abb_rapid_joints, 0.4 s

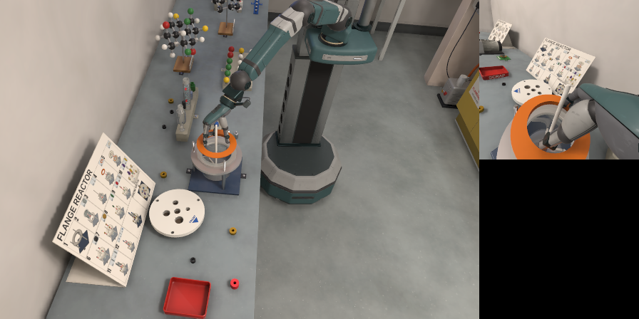R joints 45 62 58 14 38, 645 -542 185, 43 9 -90, 27 -96 3, 47, tips 17 5 127, 16 90 128, 6 44 74. Torso joints 700. Base. Camera 1614 -550 1173, -66 7 -74, 4 100 5
MoveAbsJ [45.2,62.1,58.1,14.4,37.8], vmax, fine, tool0;
g_MoveTo 47.3;
Set_thumb [16.8,4.6,127.0];
Set_index [15.5,90.0,127.5];
Set_middle [6.5,43.7,74.2];
Set_torso [700.2];
Set_base [0.0,0.0,0.0];

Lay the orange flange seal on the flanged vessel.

MoveAbsJ [45.2,63.1,58.0,13.5,37.8], vmax, fine, tool0;
g_MoveTo 96.0;
Set_thumb [16.9,-40.2,107.2];
Set_index [14.9,132.6,106.3];
Set_middle [6.5,43.7,74.3];
